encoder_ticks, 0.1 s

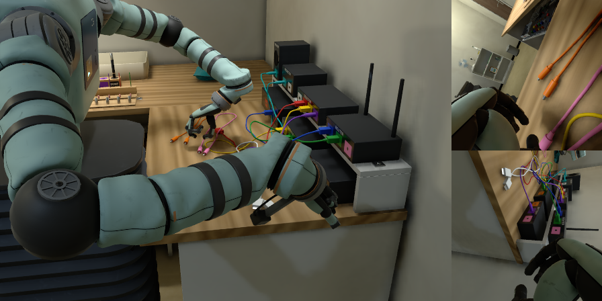R joints 20 69 -23 106 89 -43 -54, 512 -330 121, 60 -16 -79, 25 97 0, 8, tips 14 25 91, 15 54 92, 5 37 63. L joints 57 58 -75 96 147 -116 -113, 323 242 34, -16 -26 -95, 97 -21 -10, 8, tips 14 -25 91, 15 -54 92, 5 -37 62. Torso joints 265. Base. Camera 252 -894 531, 12 90 -43, 99 -14 -2
2270,2835,1788,3253,3060,1564,1436,8,14,25,91,15,54,92,5,37,63,2692,2711,1192,3136,3719,734,763,8,14,-25,91,15,-54,92,5,-37,62,265,0,0,2048

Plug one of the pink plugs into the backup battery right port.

2271,2834,1788,3252,3059,1564,1437,8,14,24,91,15,54,91,5,36,62,2689,2711,1193,3135,3717,737,764,8,14,-25,91,14,-54,92,5,-37,63,265,0,0,2048
